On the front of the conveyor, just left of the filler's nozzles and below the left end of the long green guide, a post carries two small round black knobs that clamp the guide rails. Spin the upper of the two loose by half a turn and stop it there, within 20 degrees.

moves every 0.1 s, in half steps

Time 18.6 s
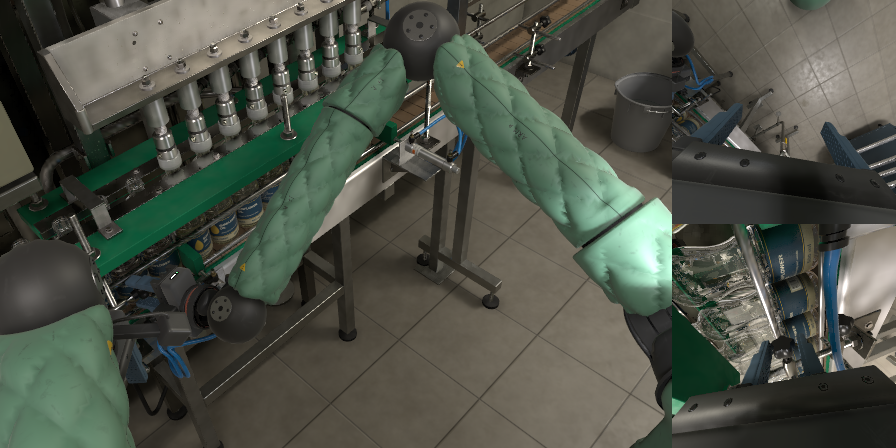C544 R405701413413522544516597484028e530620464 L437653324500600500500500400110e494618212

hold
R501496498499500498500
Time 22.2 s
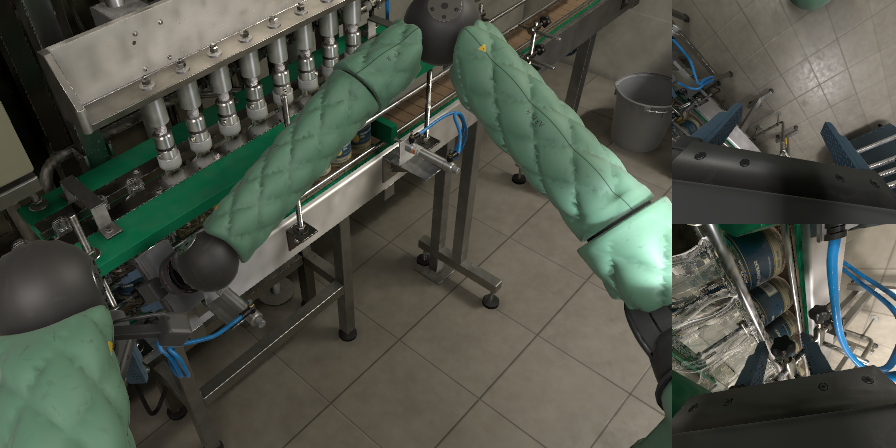C544 R405702413428563529547575454046e538616468 L437653324500600500500500400110e494618212

R503494497
R511488495
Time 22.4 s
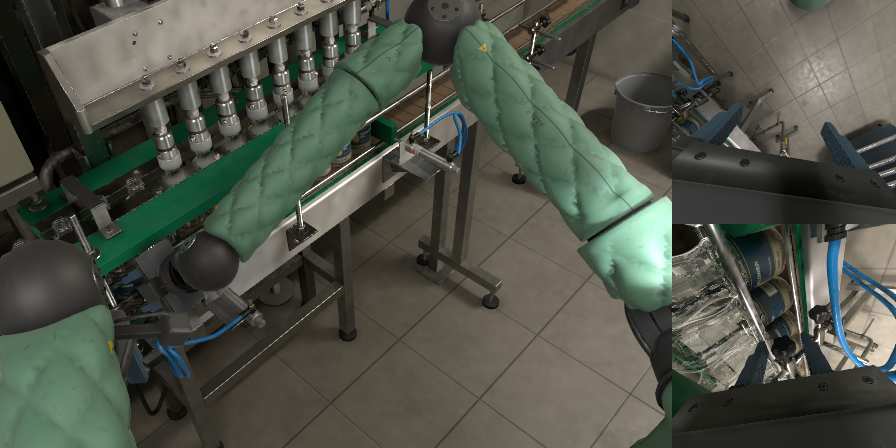C544 R405702413428563529547575454046e538616468 L437653324500600500500500400110e494618212

R524476489
R547458481503500503500
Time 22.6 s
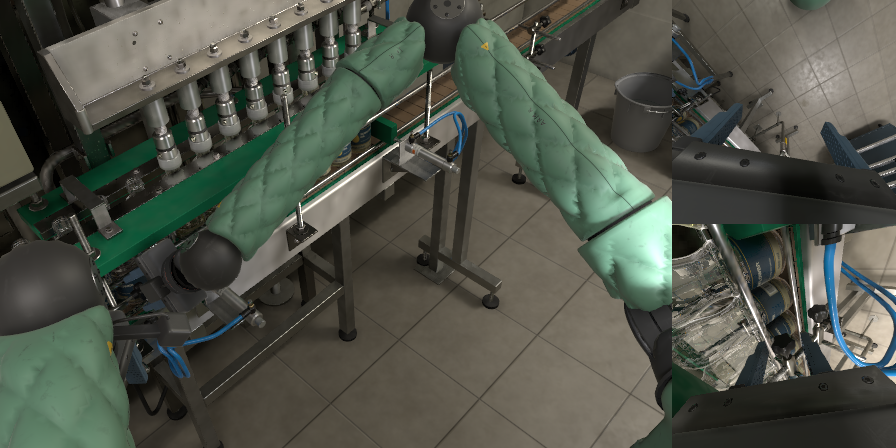C544 R407700412428563529547575454046e540615468 L437653324500600500500500400110e494618212

R565446472506500507500e523488508
R576442467509500510500e523488508
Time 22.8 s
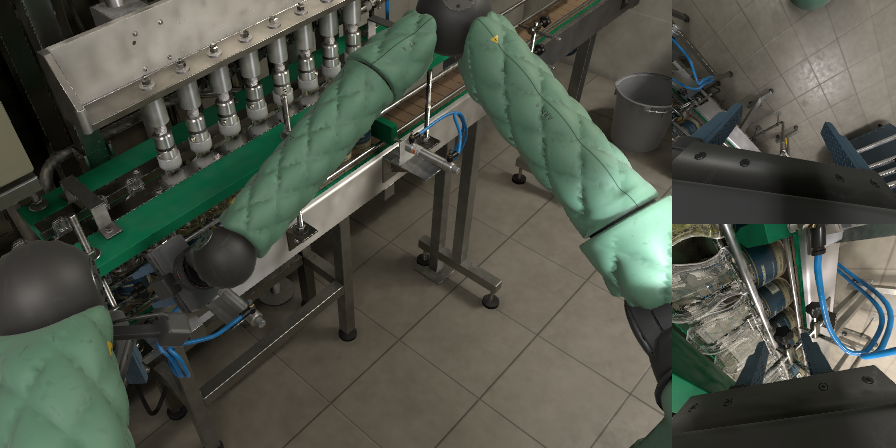C544 R414695409426561530545577455046e544613470 L437653324500600500500500400110e494618212

R581444463511500511500
R577452462511502511500
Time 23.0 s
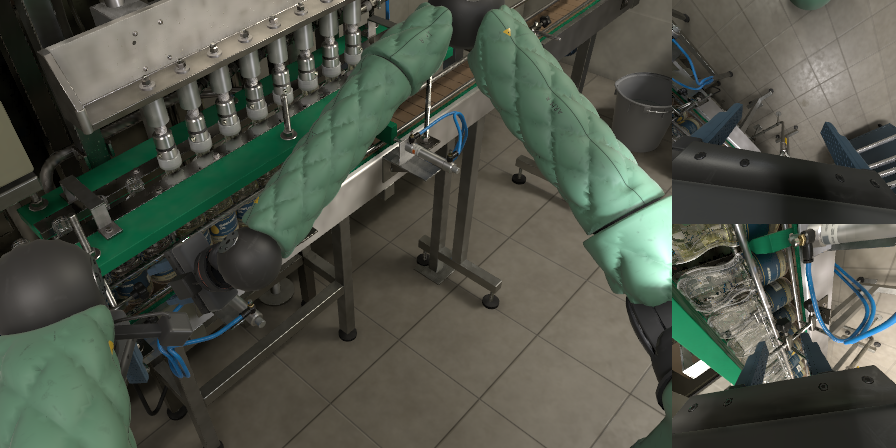C544 R423689405424556532542581458046e548611471 L437653324500600500500500400110e494618212

R567464465511502509500
R553472473508500506500
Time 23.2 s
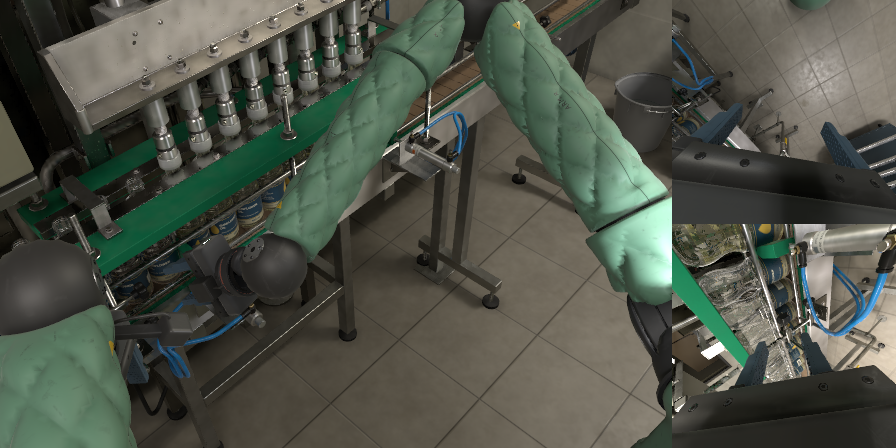C544 R430685402422552535538584461046e550608471 L437653324500600500500500400110e494618212

R536482482505500503500
R520488490
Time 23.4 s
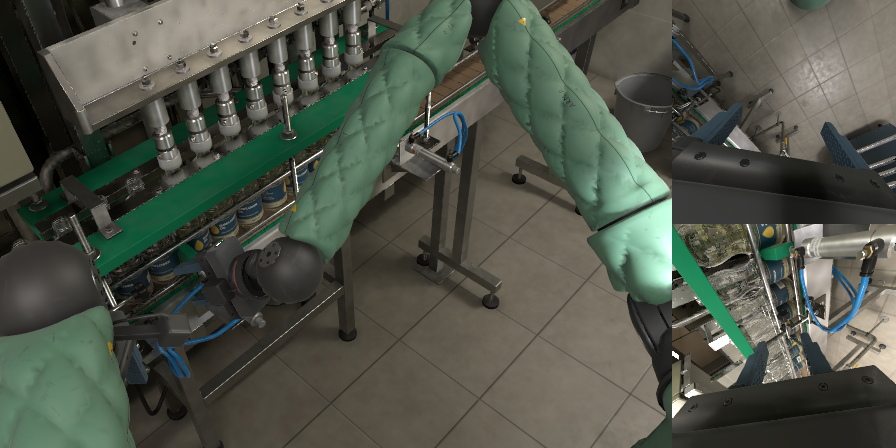C544 R434683400421550536537585463046e552607471 L437653324500600500500500400110e494618212

hold
hold
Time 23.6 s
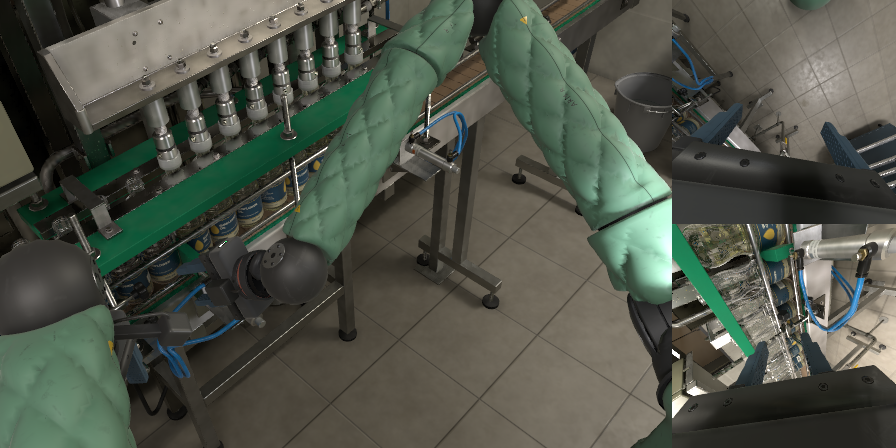C544 R435683400421550536537585463046e552606470 L437653324500600500500500400110e494618212

hold
hold
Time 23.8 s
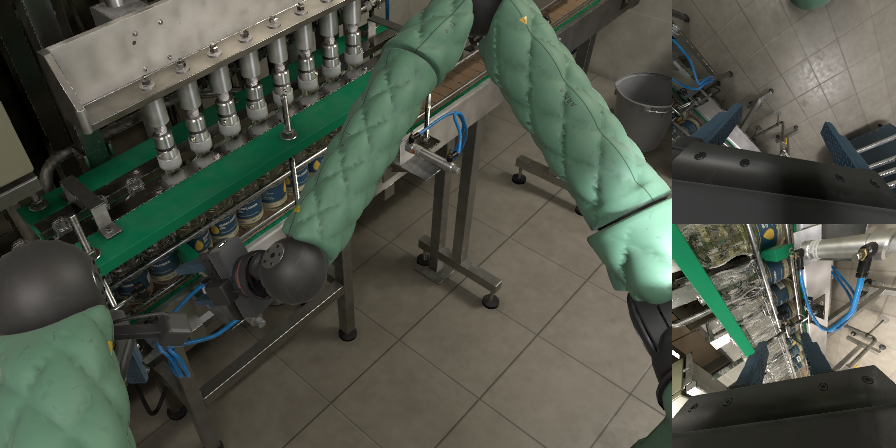C544 R435683400421550536537585463046e552606470 L437653324500600500500500400110e494618212

hold
hold
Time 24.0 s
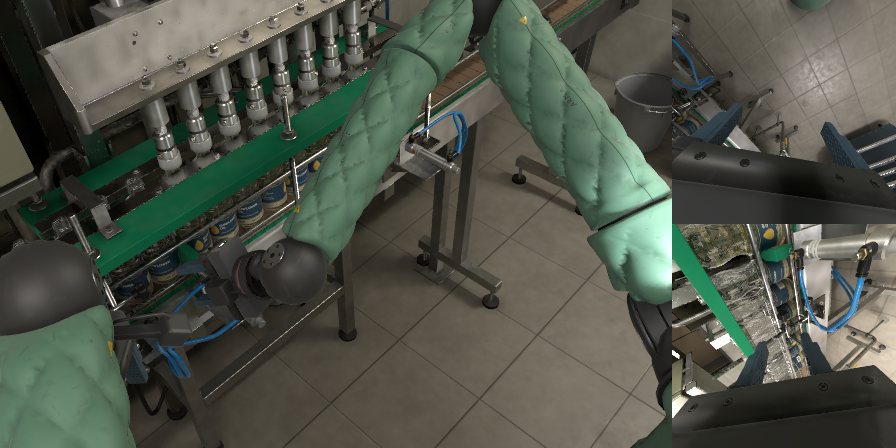C544 R435683400421550536537585463046e552606470 L437653324500600500500500400110e494618212

hold
hold
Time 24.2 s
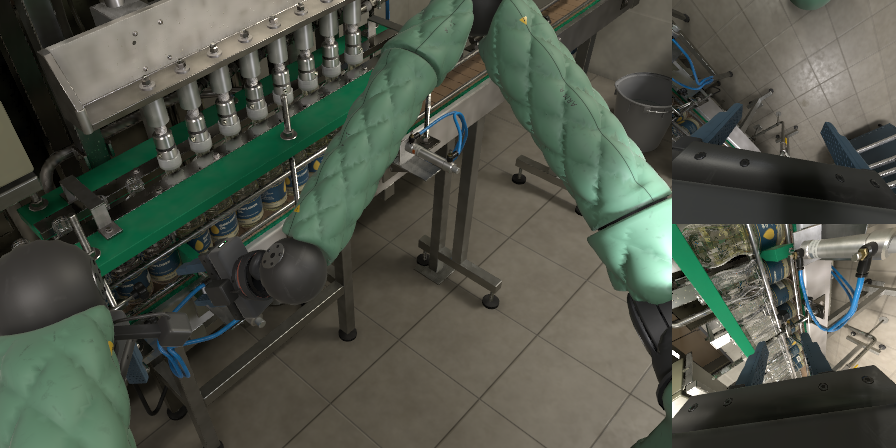C544 R435683400421550536537585463046e552606470 L437653324500600500500500400110e494618212

done
